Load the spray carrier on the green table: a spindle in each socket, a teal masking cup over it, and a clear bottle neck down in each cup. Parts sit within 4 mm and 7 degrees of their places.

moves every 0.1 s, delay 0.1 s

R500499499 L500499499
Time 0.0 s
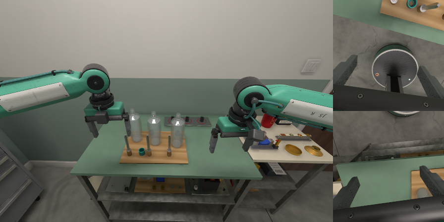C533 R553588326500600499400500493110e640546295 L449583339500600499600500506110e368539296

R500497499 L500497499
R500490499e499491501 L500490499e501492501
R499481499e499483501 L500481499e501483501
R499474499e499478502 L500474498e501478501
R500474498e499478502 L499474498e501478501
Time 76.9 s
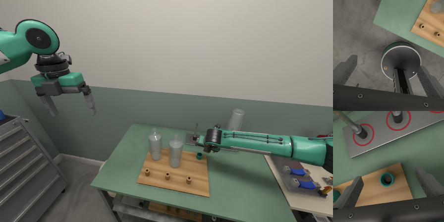C533 R556650382508587548594509468095e628574308 L425557337500600499600500506110e357531279

R493516499496494497500
R497509498
R500502498500499500500
R500499499
hold
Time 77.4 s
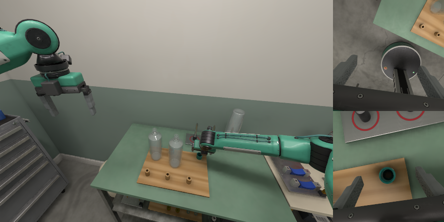C533 R553657382509590543598500479095e624576311 L425557337500600499600500506110e357531279

hold
hold
R501499499
R502500500
hold
hold
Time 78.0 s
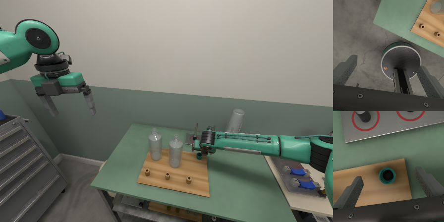C533 R553658382509590543598500480095e624576311 L425557337500600499600500506110e357531279

hold
R498504499500500500461
R496511500
R496519500
R497523500
R498520499
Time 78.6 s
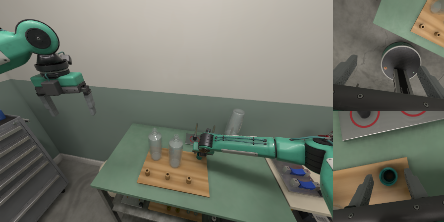C533 R552663382509590543598500479056e622579312 L425557337500600499600500506110e358531279

R500513499
R501506499
hold
R500499499
hold
R500499499500500500473
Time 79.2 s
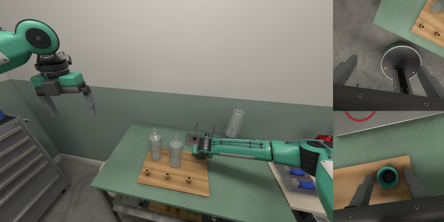C533 R552669383509590543598500480056e620582313 L425557337500600499600500506110e357531279

R500499499
hold
hold
R500498499
R499492499500500500493
R500484499500500500504
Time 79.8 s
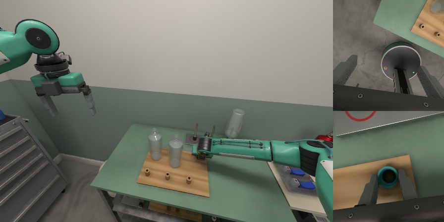C533 R552669382509590543598500480035e620582313 L425557337500600499600500506110e357531279

R502474500
R505467502e506481500
R509459506500502500500
R512454511500503500500
R515451514500504500500
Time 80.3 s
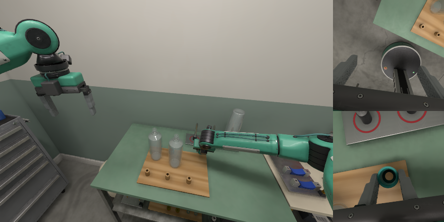C533 R553655384509590543598500479035e623574312 L425557337500600499600500506110e357531279

R516452516500504500500
R517454518500503500500
R518455521501503500500
R521459525501504500500
R524465529500504500500e496485504
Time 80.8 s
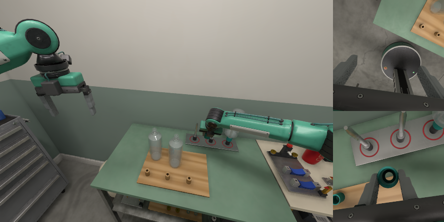C533 R561631393511590542596500473035e627564311 L425557337500600499600500506110e357531279

R528478534500503500500e493491506
R529490536501503499500e490497508
R527502533501503499500
R521508527
R515511518500501500500
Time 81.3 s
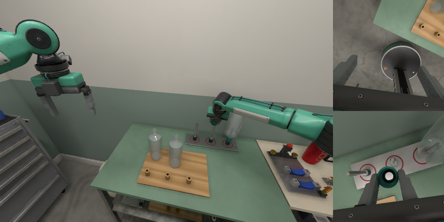C533 R575622411514590541594500467035e624561313 L425558337500600499600500506110e357531279

R509510510
R503506504
hold
hold
hold
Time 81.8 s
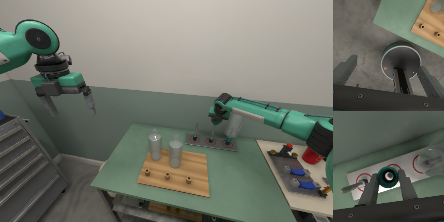C533 R579626417515590541594500466035e621563315 L425557336500600499600500506110e357531279

hold
R501502498
R502506498
R501508499
R500508499
R500509499
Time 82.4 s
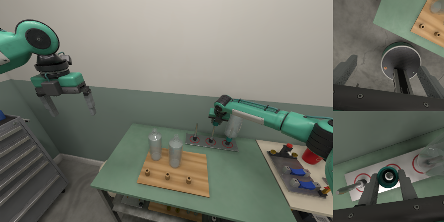C533 R580629416515590541594500466035e621564315 L425557337500600499600500506110e357531279

R500512498
R500519498
R500527499
R501534499e493514503
R500537499e492515503
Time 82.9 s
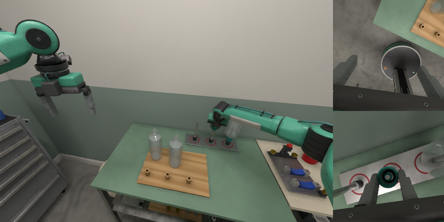C533 R580639416515590541594500466035e620569315 L425557337500600499600500506110e357531279

R500535498e492516503
R500531498
R501523498
R501517498
R501511498
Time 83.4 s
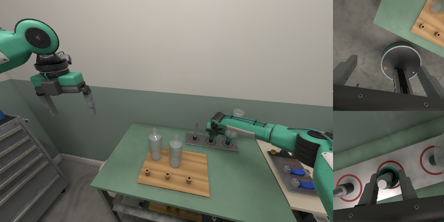C533 R580655416514590541594501466035e617575316 L425557336500600499600500506110e357531279

R501507498
R501503498
hold
hold
R500499499500500500500
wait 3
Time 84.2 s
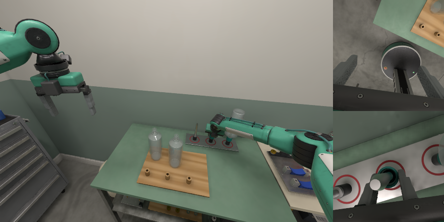C533 R579658416514590542594500466035e617577316 L425557337500600499600500506110e357531279

hold
hold
hold
hold
R500499499500500500519
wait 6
R500495499
R501489498
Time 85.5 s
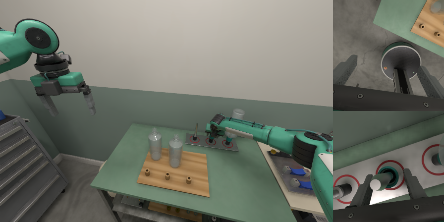C533 R579658416515590542594500466054e616577316 L425557337500600499600500506110e357531279

R500481492501500500500
R497475484502499499500
R494474474506498498500
R492476466511496497500
R492479462514494496500
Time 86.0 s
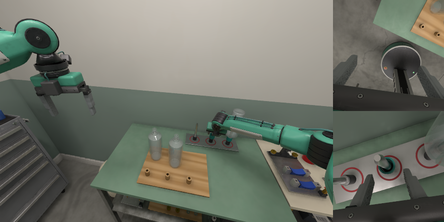C533 R578647409515587547595501468054e623573312 L425557336500600499600500506110e357531279

R492482464515492495500
R491485467516491496500
R490486467516491496500
R490486467515490497500e519500478
R490487467515489498500
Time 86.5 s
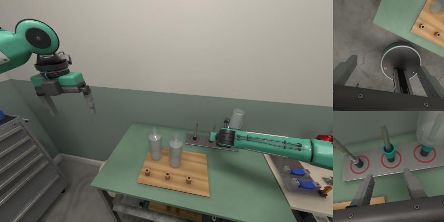C533 R573639391512569572599500483054e637572299 L425557337500600499600500506110e357531279

R489489468515488498500
R488491467515488499500
R488492467514487500500
R488495468513487500500
R486498469513486500500
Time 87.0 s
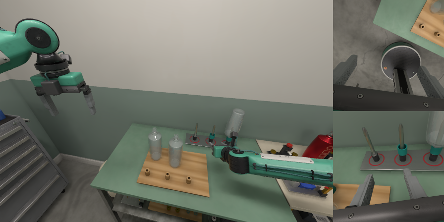C533 R567634374495548588600501505054e647574286 L425557337500600499600500506110e357531279

R485500469513485501500
R484503470512485502500
R483505473512485503500
R480507475511485503500
R478509478511484503500
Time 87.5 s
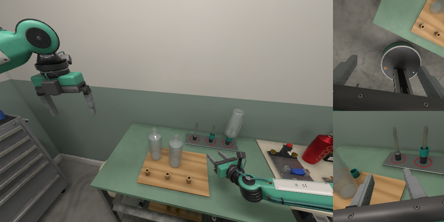C533 R559636360470527592595501531054e652579275 L425557337500600499600500506110e357531280

R475509481510484504500e497511501
R474510485509484504500
R471509489508483504500
R469509492508483504500
R468506496507485505500
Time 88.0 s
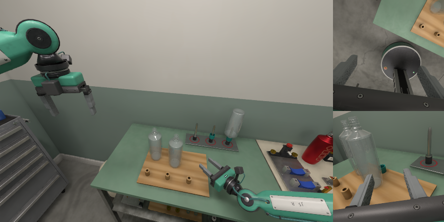C533 R545641352443509582582500557054e650585275 L425557337500600499600500506110e357531280

R466505501506487504500
R470504504504491503500
R478503506e487508518
R488501504500499500500
R495499502500499500500
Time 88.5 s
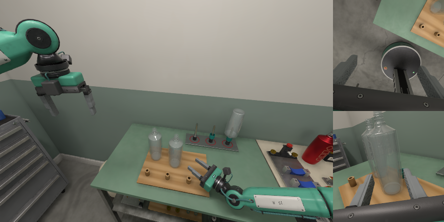C533 R531644353430500572572500570054e643593283 L425557337500600499600500506110e358531279

hold
hold
R501499499500500500540
R500499499500500500540
R500499499500500500539
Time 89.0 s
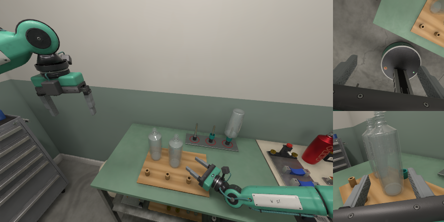C533 R531644353430500571571500570079e642593284 L425557337500600499600500506110e357531279

hold
hold
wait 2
R497499502
R493499506
R487498512
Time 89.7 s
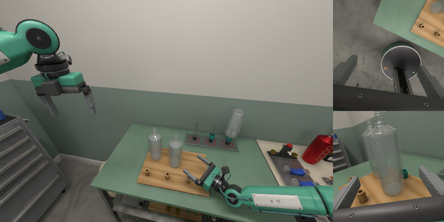C533 R530644354430500571571500570107e642593285 L425557337500600499600500506110e357531279

R482497517
R475497523
R472498527
R470499530e472509528
R470499530500501500500
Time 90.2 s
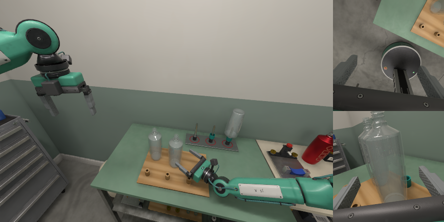C533 R520643364430500571571500570107e634597293 L425557337500600499600500506110e357531279

R472499527
R477499523
R483498518
R489499511
R494499505
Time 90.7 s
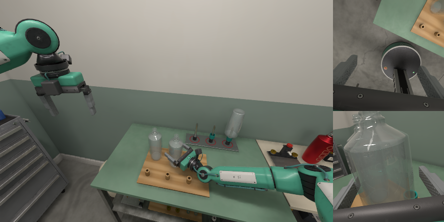C533 R507643378430500572572500570107e622601304 L425557337500600499600500506110e358531279

R498499502
hold
hold
R501499498
R502499495
R504499492
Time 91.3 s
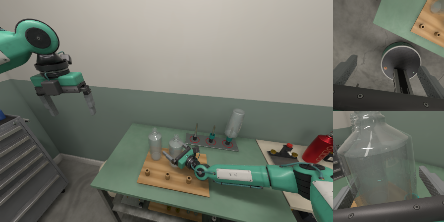C533 R505643379430500572572500570107e620601305 L425557337500600499600500506110e358531279

R506499491
R506499492
hold
R501499497
hold
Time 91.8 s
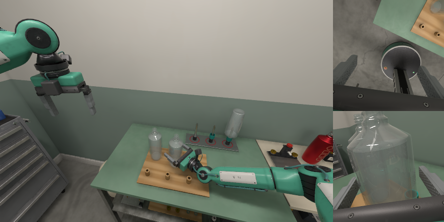C533 R507643376430500572572500570107e622601303 L425557337500600499600500506110e357531279

hold
R500499499500500500460
R500499499500500500460
R500499499500500500462
hold
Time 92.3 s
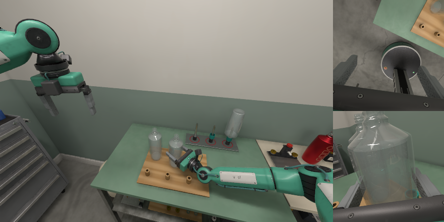C533 R507643376430500572572500570080e623601303 L425557337500600499600500506110e358531279

hold
R500498499
R500492499e500494503
R501483500500500501500e503490503
R505471503498502504500e507487501
R509463506495503508500e509487499
R514459510491506515500e510491496
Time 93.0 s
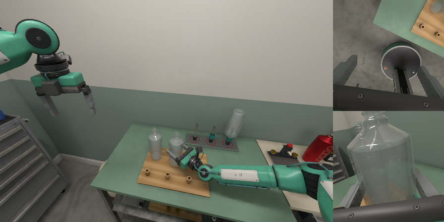C533 R508638376431500572572503569080e624598303 L425557337500600499600500506110e358531279

R516461512488508522500e507497495
R517466512486510526500e505500495
R517469512486510527500
R517472512486509528500
R517472512487508528500
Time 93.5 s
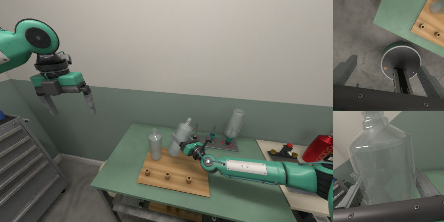C533 R516620383444493582572545553080e628595300 L425557337500600499600500506110e357531279

R518473512488508528500
R519473512489508528500
R519474512490508529500e499504499
R520474513491508530500
R521474514492507530500
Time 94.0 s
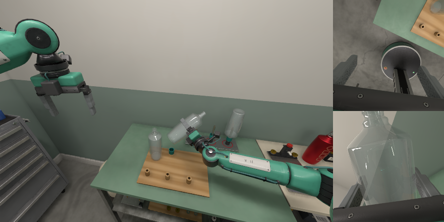C533 R525607390461488592543585529080e629598298 L425557337500600499600500506110e357531279

R522475514492507530500
R523476514493507530500
R523478514494507530500e496506501
R525479514495507530500e496505501
R525479515495507531500e494508501
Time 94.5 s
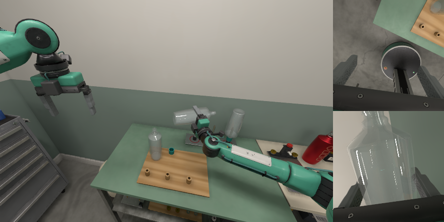C533 R537595398481486597494599513080e628602297 L425557337500600499600500506110e357531279

R526482515496506531500e493509501
R527484515497506531500e492509502
R529486516498507531500e491510502
R529488516499507531500e489511502
R530492516500508530500e488513502
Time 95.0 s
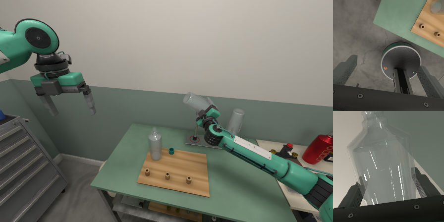C533 R550587407501489599442581510080e625606297 L425557337500600499600500506110e357531279

R530495515501508530500e487514502
R530502514501508531500e486516501
R531505514502508531500e484516501
R531511513503508530500e483518500
R530515513503508529500e482518499
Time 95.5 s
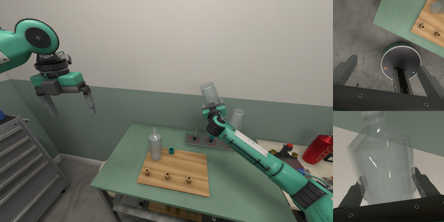C533 R566587416520494598410538521080e619613297 L425557337500600499600500506110e357531279

R528521511503508524500e484517498
R525523510503506518500e488513497
R517521506502503510500
R511514503
R504507500500501501500
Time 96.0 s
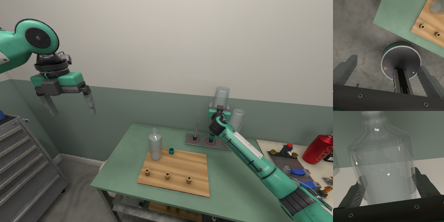C533 R580598422533500594406500533080e613621295 L425557337500600499600500506110e357531279

hold
hold
hold
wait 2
R500497498
hold
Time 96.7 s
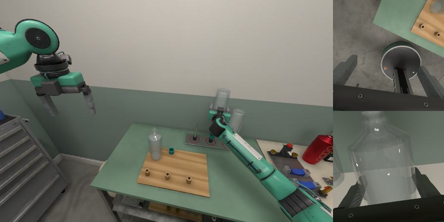C533 R580600423534501594406500534080e612622294 L425557337500600499600500506110e357531279

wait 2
R500501499
R500504499
R500506498
R500507498
R500508499
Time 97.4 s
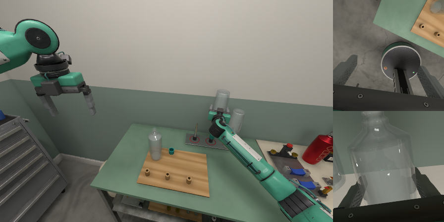C533 R580602423534501594406500534080e612623294 L425557337500600499600500506110e357531279

R500510499
R500517499
R500524498e497506496
R500528498
R501527499
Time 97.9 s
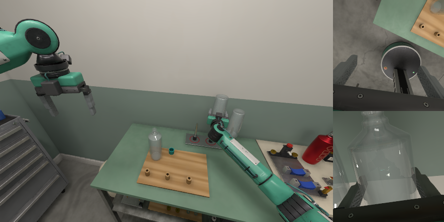C533 R580611423534500594406500534080e611626292 L425557337500600499600500506110e357531279

R500526499
R500523498
R500518498
R500514498
R500511499
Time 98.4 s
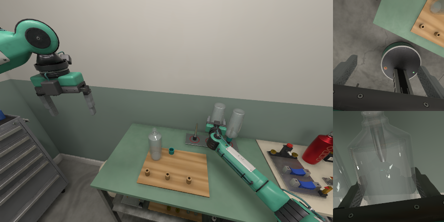C533 R581625422534500594406500534080e608630289 L425557337500600499600500506110e357531279

R500511499e498501501
R500509499
R500506499
R500503498
hold
